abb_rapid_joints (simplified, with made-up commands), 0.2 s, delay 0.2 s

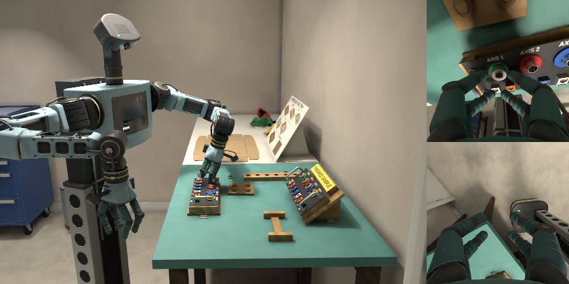R joints 102 93 -107 122 87 -86 -145, 364 -390 112, 0 0 -100, -99 11 0, 38, tips 18 -27 131, 19 27 131, -19 26 131, -19 -26 131. L joints 58 51 -72 117 -93 98 -16, 335 161 58, -32 -5 -95, 16 -99 0, 30, tips 19 23 130, 19 -24 131, -19 -12 128, -19 13 128. Torso joints 720. Base. Camera 951 -1045 561, -42 87 -26, 90 43 -3
T_ROB_R: MoveAbsJ [102.2,93.4,-106.7,122.2,86.9,-86.5,-144.8], v10, fine, tool0;
T_ROB_R: g_MoveTo 37.7;
T_ROB_R: Set_thumb [18.3,-26.9,130.7];
T_ROB_R: Set_index [18.6,27.0,131.1];
T_ROB_R: Set_middle [-18.6,26.3,130.8];
T_ROB_R: Set_ring [-18.6,-26.5,130.7];
T_ROB_L: MoveAbsJ [58.3,50.7,-71.8,117.1,-92.7,98.0,-16.2], v10, fine, tool0;
T_ROB_L: g_MoveTo 30.2;
T_ROB_L: Set_thumb [18.7,22.8,130.3];
T_ROB_L: Set_index [18.6,-23.6,131.0];
T_ROB_L: Set_middle [-18.6,-11.9,127.6];
T_ROB_L: Set_ring [-18.6,12.5,127.5];
Set_torso [719.8];
Set_base [0.0,0.0,0.0];

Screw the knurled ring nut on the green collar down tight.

T_ROB_R: g_MoveTo 37.8;
T_ROB_R: Set_index [18.6,27.6,131.1];
T_ROB_R: Set_middle [-18.6,26.6,130.8];
T_ROB_R: Set_ring [-18.6,-26.3,130.8];
T_ROB_L: MoveAbsJ [56.3,54.1,-69.3,119.2,-91.5,93.0,-0.3], v80, fine, tool0;
T_ROB_L: g_MoveTo 29.4;
T_ROB_L: Set_thumb [18.7,22.5,131.4];
T_ROB_L: Set_index [18.6,-23.2,131.1];
T_ROB_L: Set_middle [-18.6,-21.7,130.6];
T_ROB_L: Set_ring [-18.6,22.0,130.5];
Set_base [-0.1,-0.1,0.0];
